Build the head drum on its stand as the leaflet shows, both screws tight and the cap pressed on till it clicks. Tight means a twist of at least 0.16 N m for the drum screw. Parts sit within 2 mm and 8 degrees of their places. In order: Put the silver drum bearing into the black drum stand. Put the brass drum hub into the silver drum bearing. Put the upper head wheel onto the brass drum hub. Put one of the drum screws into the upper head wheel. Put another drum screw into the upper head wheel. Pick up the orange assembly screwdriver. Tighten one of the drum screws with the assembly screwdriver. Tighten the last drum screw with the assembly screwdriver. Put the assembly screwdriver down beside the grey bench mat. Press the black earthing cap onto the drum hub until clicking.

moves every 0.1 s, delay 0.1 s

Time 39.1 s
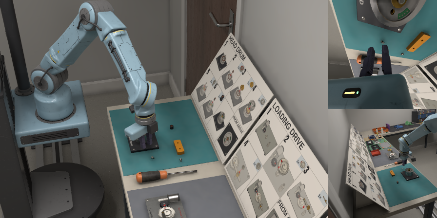C537 R482788585507600495561500579018e439697646

R505511496497468496500
R503512498499479497500
R502511499500489498500
R501507500
hold
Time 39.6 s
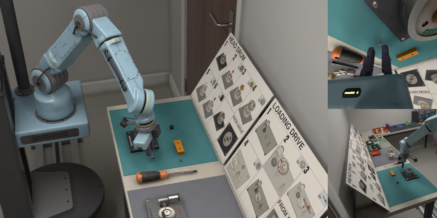C537 R483793583514599496530499595018e436698641

hold
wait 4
R500501499
R499502499
R498504500
R498505501500499500500
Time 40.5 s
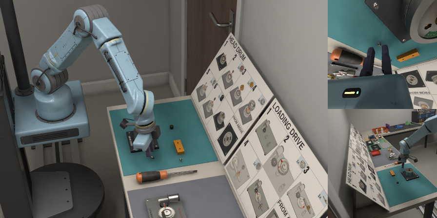C537 R483794583514599496531500595018e436698640

R498505500
R498505500
R498505500
R498505500
R499504500
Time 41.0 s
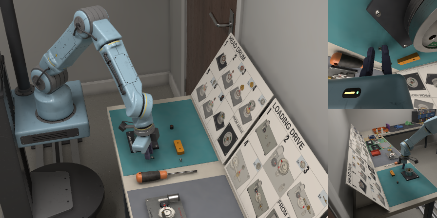C537 R482797583514599496530499595018e436699639

R501503500
R502502499
R502502498
R502502498
R502502499
